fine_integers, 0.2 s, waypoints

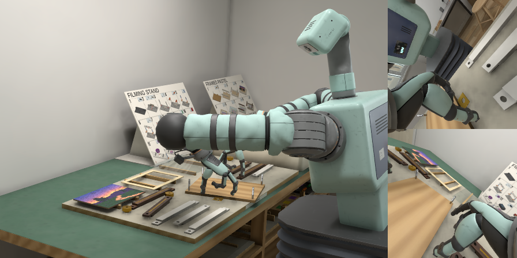R 470 -156 45, -7 24 -97, 98 21 -2, 44, tips 12 -2 104, 18 81 105, 5 29 78. L 411 40 44, 6 -24 -97, 99 16 2, 44, tips 28 3 104, 16 -26 74, 4 -80 105. Base. Camera -310 1445 560, 49 -85 -20, -86 -51 4
47026,-15624,4524,-18428,-22810,-2102,4427,1234,-209,10439,1768,8081,10545,487,2873,7850,41100,3961,4399,18987,22321,-2080,4401,2789,342,10351,1631,-2590,7381,362,-8049,10512,0,0,0

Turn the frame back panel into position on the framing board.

47416,-15044,8572,-17378,-23542,-1966,4560,1239,-223,10436,1684,8179,10545,500,2854,7916,40528,3421,8365,18074,23023,-1959,4398,2812,311,10354,1627,-2579,7403,316,-8067,10511,-9,31,4
